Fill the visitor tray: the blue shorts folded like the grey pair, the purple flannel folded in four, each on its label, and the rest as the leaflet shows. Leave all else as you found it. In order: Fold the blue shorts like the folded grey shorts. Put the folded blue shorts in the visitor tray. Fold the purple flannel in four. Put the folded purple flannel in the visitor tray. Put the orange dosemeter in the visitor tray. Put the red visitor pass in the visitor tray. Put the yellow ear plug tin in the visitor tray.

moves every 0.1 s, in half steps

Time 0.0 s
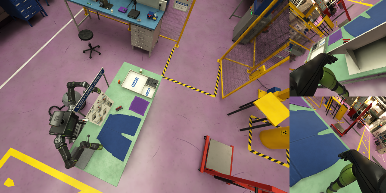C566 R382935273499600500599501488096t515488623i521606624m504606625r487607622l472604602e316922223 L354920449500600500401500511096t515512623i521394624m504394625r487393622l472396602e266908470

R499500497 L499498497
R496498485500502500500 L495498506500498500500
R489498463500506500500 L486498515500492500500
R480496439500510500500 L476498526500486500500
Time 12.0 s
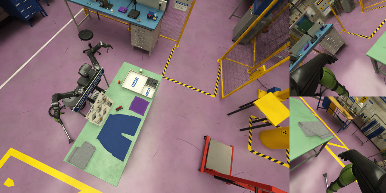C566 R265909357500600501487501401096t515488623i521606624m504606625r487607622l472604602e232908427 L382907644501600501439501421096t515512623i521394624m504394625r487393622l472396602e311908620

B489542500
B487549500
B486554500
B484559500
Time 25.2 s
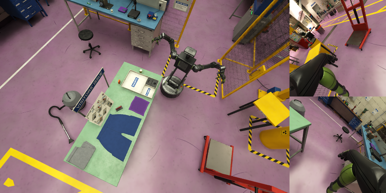C566 R576909696500600499407501537096t515488623i521606624m504606625r487607622l472604602e651908710 L826907512500600499438501578096t515512623i521394624m504394625r487393622l472396602e820908586

B533529484
B540534480
B545538478
B548541476
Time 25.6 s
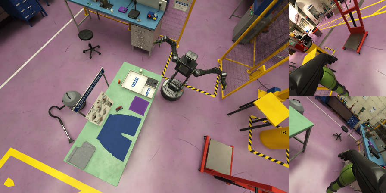C566 R583908679500600500409500542096t515488623i521606624m504606625r487607622l472604602e658908691 L822908482500600500443500582096t515512623i521394624m504394625r487393622l472396602e820908558

B550543475
B551543474
B549541475
B546539477
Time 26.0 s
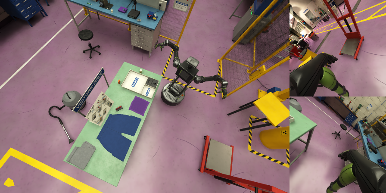C566 R591908660500600500413500549096t515488623i521606624m504606625r487607622l472604602e667908666 L814908445500600500449500586096t515512623i521394624m504394625r487393622l472396602e817908522

B542535480
B536530482
B528524486
B519517490
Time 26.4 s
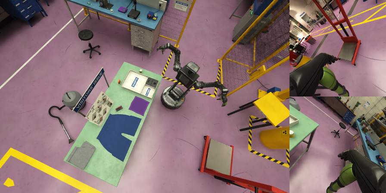C566 R595908645500600500415500553096t515488623i521606624m504606625r487607622l472604602e672909648 L806908418500600500454500589096t515512623i521394624m504394625r487393622l472396602e813908495

B511509495
B504503498
B505501499
B510503499
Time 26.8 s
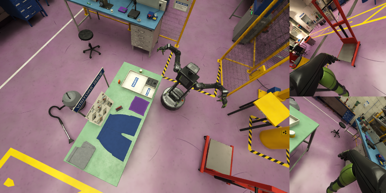C566 R596909644500600500416500554096t515488623i521606624m504606625r487607622l472604602e672909644 L804908415500600499454501589096t515512623i521394624m504394625r487393622l472396602e812908490

B518505498
B525507497
B531508496
B537510496
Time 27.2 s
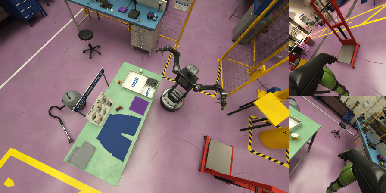C566 R591908635500600500416500555096t515488623i521606624m504606625r487607622l472604602e667908635 L797908404500600499455500589096t515512623i521394624m504394625r487393622l472396602e806908480

B541511495
B546512494
B551513494
B556515494
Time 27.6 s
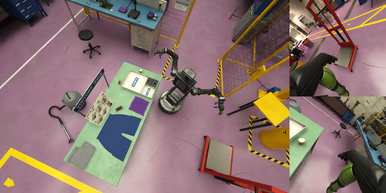C566 R582908620500600500417500556096t515488623i521606624m504606625r487607622l472604602e658908619 L785908386500600499457501590096t515512623i521394624m504394625r487393622l472396602e795908462

B560516493
B563517492
B565517492
B567518492
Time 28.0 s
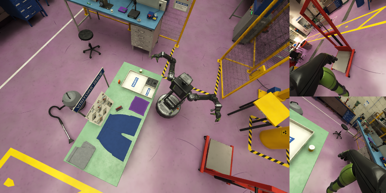C566 R568908599500600500419500558096t515488623i521606624m504606625r487607622l472604602e644908597 L766908361500600500459500591096t515512623i521394624m504394625r487393622l472396602e778908436

B570518492
B571518491
B571518491
B571519491
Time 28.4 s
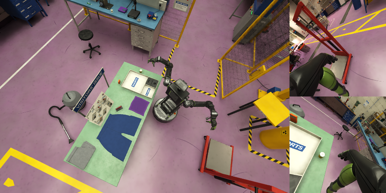C566 R553908577500600500420500560096t515488623i521606624m504606625r487607622l472604602e629908572 L744908333500600499461500592096t515512623i521394624m504394625r487393622l472396602e758908408

B571519492
B570518492
B568518492
B565517492
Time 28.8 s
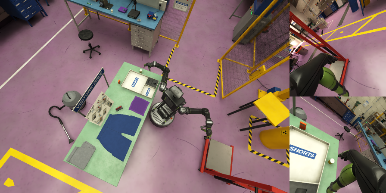C566 R537908554500600500422500562096t515488623i521606624m504606625r487607622l472604602e613908548 L722908306500600500463500593096t515512623i521394624m504394625r487393622l472396602e738908381

B562516492
B560516493
B556515493
B551513494
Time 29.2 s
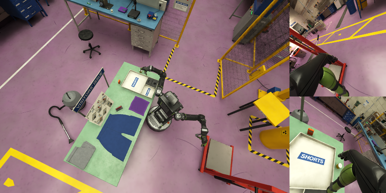C566 R523908535500600500423500564096t515488623i521606624m504606625r487607622l472604602e599909527 L703908283500600500465500594096t515512623i521394624m504394625r487393622l472396602e720908358

B547512494
B541511495
B536510496
B530508497
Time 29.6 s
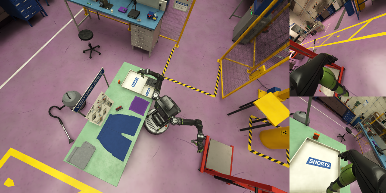C566 R512908522500600500424500565096t515488623i521606624m504606625r487607622l472604602e588909513 L688908267500600500467500594096t515512623i521394624m504394625r487393622l472396602e707908342

B524506497
B518505497
B512503498
hold
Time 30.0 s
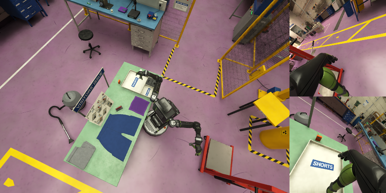C566 R508908517500600500425500566096t515488623i521606624m504606625r487607622l472604602e584909507 L682908260500600500468500595096t515512623i521394624m504394625r487393622l472396602e701908334

hold
hold
hold
hold
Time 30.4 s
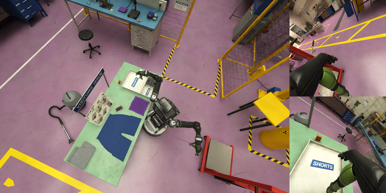C566 R508908517500600500425500566096t515488623i521606624m504606625r487607622l472604602e584909507 L682908261500600499468501595096t515512623i521394624m504394625r487393622l472396602e701908334

hold
hold
hold
hold
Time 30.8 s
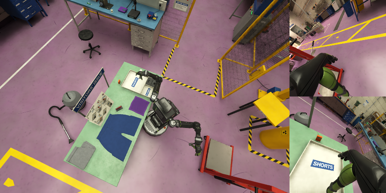C566 R508908517500600500424500566096t515488623i521606624m504606625r487607622l472604602e583908507 L682908260500600500468500595096t515512623i521394624m504394625r487393622l472396602e701908334

R496500498
R492500494497498501500
R483504485494496504500
R470506474490492506500e495506502
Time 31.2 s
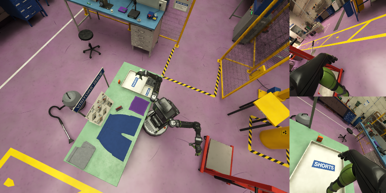C566 R506909515499600498424501565096t515488623i521606624m504606625r487607622l472604602e582909507 L682908260500600499468500595096t515512623i521394624m504394625r487393622l472396602e701908334

R458510464487488509500e492506503
R448512451479486512500e487510505
R438512435472484516500e479514506
R433512419465482517500e477518507
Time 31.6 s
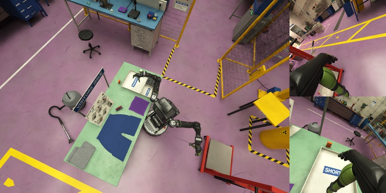C566 R496911505491598483417503556096t515488623i521606624m504606625r487607622l472604602e579910508 L682908260500600499468500595096t515512623i521394624m504394625r487393622l472396602e701908334

R429508403458480518500e472518507
R430500388449478518500e468520507
R434490375441478516500e462518506
R439480364434478512500e455518505
